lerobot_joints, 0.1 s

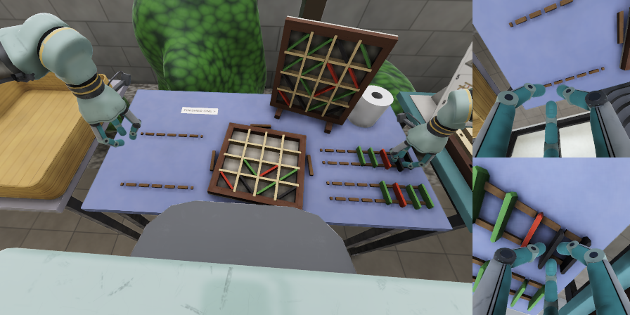R joints 86 61 -113 70 -104 76 -106, 495 -523 24, -1 0 -100, 4 -100 0, 21, tips 0 -18 146, 16 9 147, -16 9 146. L joints 98 65 -98 119 -121 106 -58, 414 326 176, 0 0 -100, 21 -98 0, 21, tips 0 18 147, 17 -9 147, -16 -9 147. Torso joints 379. Base. Camera 95 4 600, 54 4 -84, 7 -100 0
{"right_j1.pos": 86.2, "right_j2.pos": 61.4, "right_j3.pos": -113.1, "right_j4.pos": 70.0, "right_j5.pos": -103.8, "right_j6.pos": 76.4, "right_j7.pos": -106.4, "right_grip.pos": 15, "right_thumb_x.pos": 0.0, "right_thumb_y.pos": -18.4, "right_thumb_z.pos": 146.3, "right_index_x.pos": 15.9, "right_index_y.pos": 9.2, "right_index_z.pos": 146.6, "right_middle_x.pos": -16.3, "right_middle_y.pos": 9.0, "right_middle_z.pos": 146.4, "left_j1.pos": 98.0, "left_j2.pos": 64.7, "left_j3.pos": -98.2, "left_j4.pos": 118.8, "left_j5.pos": -120.9, "left_j6.pos": 105.8, "left_j7.pos": -57.6, "left_grip.pos": 15, "left_thumb_x.pos": 0.0, "left_thumb_y.pos": 18.1, "left_thumb_z.pos": 147.0, "left_index_x.pos": 16.7, "left_index_y.pos": -9.2, "left_index_z.pos": 147.2, "left_middle_x.pos": -15.8, "left_middle_y.pos": -9.1, "left_middle_z.pos": 146.5, "t1.pos": 379.1, "forward.pos": 0.0, "left.pos": 0.0, "turn_left.pos": 0.0}

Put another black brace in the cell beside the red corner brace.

{"right_j1.pos": 85.7, "right_j2.pos": 61.2, "right_j3.pos": -112.9, "right_j4.pos": 69.7, "right_j5.pos": -103.7, "right_j6.pos": 75.9, "right_j7.pos": -106.3, "right_grip.pos": 15, "right_thumb_x.pos": 0.0, "right_thumb_y.pos": -18.4, "right_thumb_z.pos": 146.3, "right_index_x.pos": 15.4, "right_index_y.pos": 8.6, "right_index_z.pos": 146.4, "right_middle_x.pos": -16.5, "right_middle_y.pos": 8.9, "right_middle_z.pos": 146.4, "left_j1.pos": 98.0, "left_j2.pos": 64.7, "left_j3.pos": -98.2, "left_j4.pos": 118.8, "left_j5.pos": -120.9, "left_j6.pos": 105.8, "left_j7.pos": -57.6, "left_grip.pos": 14, "left_thumb_x.pos": 0.0, "left_thumb_y.pos": 18.1, "left_thumb_z.pos": 147.1, "left_index_x.pos": 16.3, "left_index_y.pos": -9.1, "left_index_z.pos": 147.0, "left_middle_x.pos": -16.1, "left_middle_y.pos": -9.1, "left_middle_z.pos": 146.6, "t1.pos": 379.2, "forward.pos": 0.0, "left.pos": 0.0, "turn_left.pos": 0.0}
